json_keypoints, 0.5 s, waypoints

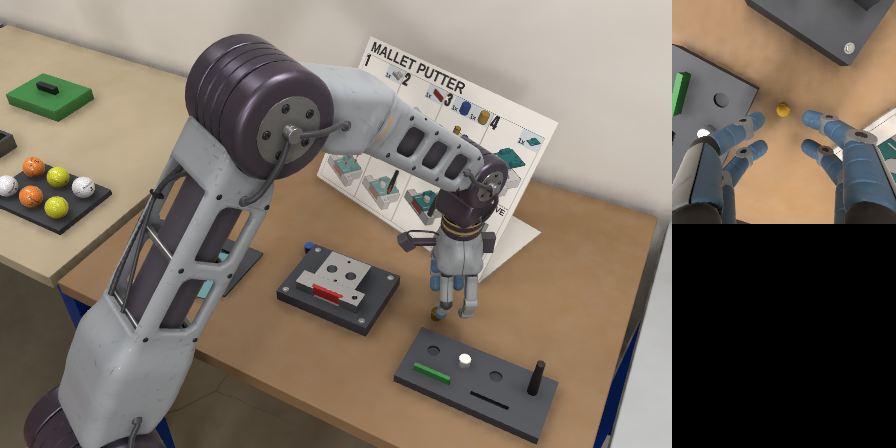R 810 -234 51, 0 0 -100, 87 50 0, 39, tips 18 -28 147, 18 28 147, -18 28 147, -18 -28 147. Base. Camera 108 -421 842, 65 36 -67, 48 -88 -1
{"arm": {"points": [810.0, -234.5, 170.6, 784.3, -249.1, 50.5, 835.8, -219.3, 50.6], "thumb": [18.4, -27.9, 146.5], "index": [18.4, 27.6, 146.5], "middle": [-18.4, 27.8, 146.5], "ring": [-18.4, -27.7, 146.8]}, "base": [0.0, 0.0, 0.000]}

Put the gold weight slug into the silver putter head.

{"arm": {"points": [809.1, -234.6, 146.6, 787.6, -247.0, 26.6, 831.0, -221.9, 26.7], "thumb": [18.4, -22.9, 146.5], "index": [18.4, 22.6, 146.5], "middle": [-18.4, 22.8, 146.5], "ring": [-18.4, -22.7, 146.8]}, "base": [0.0, -0.1, 0.000]}
